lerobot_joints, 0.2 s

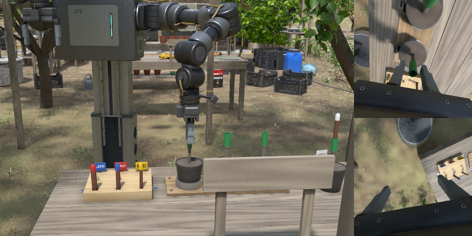R joints 145 15 -119 130 -47 34 -156, 370 -115 487, 0 0 -100, 0 100 0, 110. L joints 91 54 -117 92 -65 0 50, 499 443 183, 0 0 -100, 98 20 0, 36. Torso joints 891. Base. Camera 1736 555 588, -96 -12 -26, -13 99 0
{"right_j1.pos": 145.4, "right_j2.pos": 15.4, "right_j3.pos": -118.5, "right_j4.pos": 129.6, "right_j5.pos": -46.8, "right_j6.pos": 34.1, "right_j7.pos": -156.0, "right_grip.pos": 100, "left_j1.pos": 91.5, "left_j2.pos": 53.7, "left_j3.pos": -116.6, "left_j4.pos": 92.4, "left_j5.pos": -64.7, "left_j6.pos": -0.3, "left_j7.pos": 50.3, "left_grip.pos": 33, "t1.pos": 890.6, "forward.pos": 0.0, "left.pos": 0.0, "turn_left.pos": 0.0}

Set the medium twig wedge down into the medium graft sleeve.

{"right_j1.pos": 145.4, "right_j2.pos": 15.4, "right_j3.pos": -118.5, "right_j4.pos": 129.8, "right_j5.pos": -46.8, "right_j6.pos": 34.0, "right_j7.pos": -155.9, "right_grip.pos": 100, "left_j1.pos": 93.5, "left_j2.pos": 54.2, "left_j3.pos": -115.9, "left_j4.pos": 94.0, "left_j5.pos": -67.0, "left_j6.pos": 0.3, "left_j7.pos": 51.3, "left_grip.pos": 33, "t1.pos": 890.6, "forward.pos": -0.2, "left.pos": 0.0, "turn_left.pos": 0.0}
